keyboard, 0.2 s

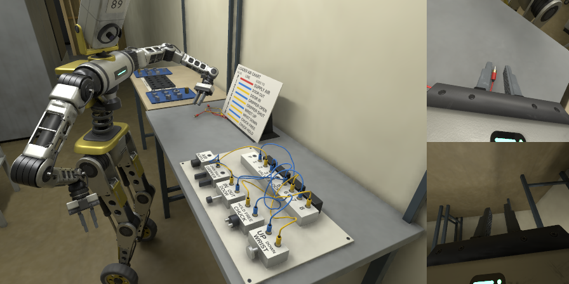R -482 786 719, 33 81 -48, 82 0 57, 26. L -95 527 1411, -43 67 -61, -80 3 60, 24. Base. Camera 1491, 0 49 87, 100 0 0

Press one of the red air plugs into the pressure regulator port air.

L> f11 i1 q1 j1
